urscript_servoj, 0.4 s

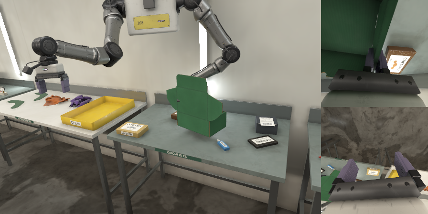R joints 49 -11 35 73 -32 -105 -31, 629 -333 486, 8 0 -100, 1 -100 0, 94. L joints 1 40 -94 101 -4 -60 56, 27 181 137, 3 -2 -100, -63 -78 -1, 9. Torso joints 743. Base. Camera 1422 249 710, -92 -17 -36, -14 99 -9
servoj([0.8499, -0.1843, 0.6173, 1.2767, -0.5562, -1.8393, -0.5413]) # right
rq_move(0) # right
servoj([0.0170, 0.7033, -1.6445, 1.7693, -0.0689, -1.0529, 0.9768]) # left
rq_move(230) # left
set_torso([0.743])
set_base([0.000, 0.000, 0.0000])

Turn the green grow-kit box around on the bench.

servoj([0.1043, 0.7598, -1.7926, 1.7774, -0.0898, -0.9936, 0.6563]) # left
rq_move(255) # left
set_base([0.000, 0.000, -0.0001])
